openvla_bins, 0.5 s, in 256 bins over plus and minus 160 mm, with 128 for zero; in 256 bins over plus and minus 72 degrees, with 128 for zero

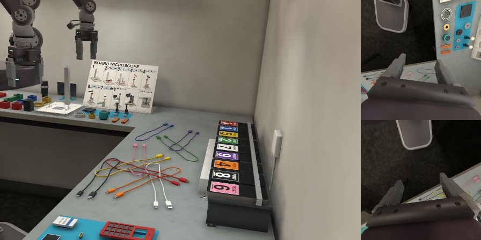R -538 -134 1227, -8 96 26, 53 -18 83, 94. L -432 -292 1623, -8 96 26, 50 -19 84, 77. Base. Camera 523, 8 -96 -26

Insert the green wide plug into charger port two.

128 128 128 128 128 128 255 137 204 99 132 69 111 75 128 128 128
